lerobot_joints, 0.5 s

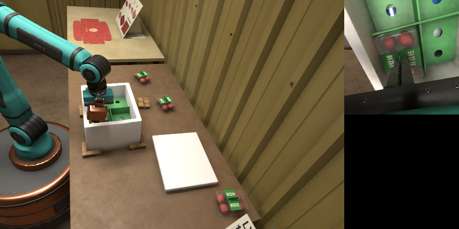R joints 30 -16 120 0 75 55, 431 -212 147, 0 0 -100, 100 9 0, 3. Base. Camera 466 -950 810, 28 71 -65, 96 -23 15
{"j1.pos": 29.9, "j2.pos": -15.7, "j3.pos": 120.2, "j4.pos": 0.2, "j5.pos": 75.3, "j6.pos": 54.8, "grip.pos": 3, "forward.pos": 0.0, "left.pos": 0.0, "turn_left.pos": 0.0}

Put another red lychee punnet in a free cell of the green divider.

{"j1.pos": 29.9, "j2.pos": -15.7, "j3.pos": 119.8, "j4.pos": 0.2, "j5.pos": 75.7, "j6.pos": 54.8, "grip.pos": 31, "forward.pos": 0.0, "left.pos": 0.0, "turn_left.pos": 0.0}
